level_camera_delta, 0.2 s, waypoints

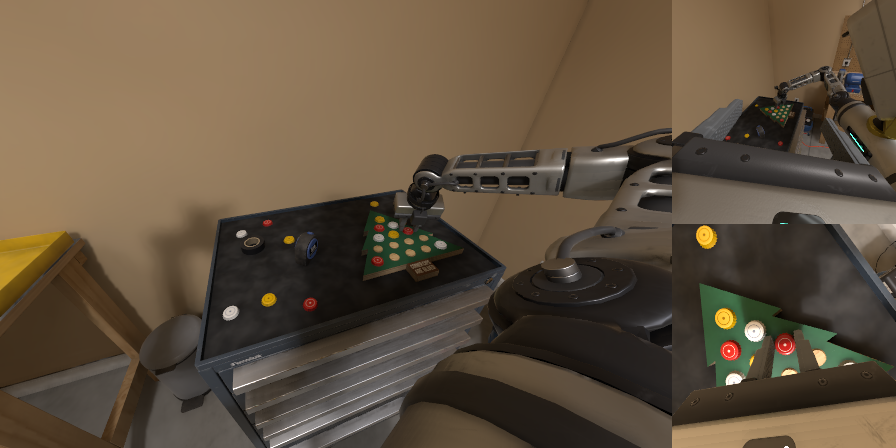R 207 367 524, 4 92 39, 99 0 -11, 29. L -282 -68 76, 78 18 59, 55 25 -80, 110. Base. Head -42 34. Camera 402, 0 56 83, 100 0 0

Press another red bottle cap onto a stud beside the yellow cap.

R500513500499500500471 L500500501 B500500500
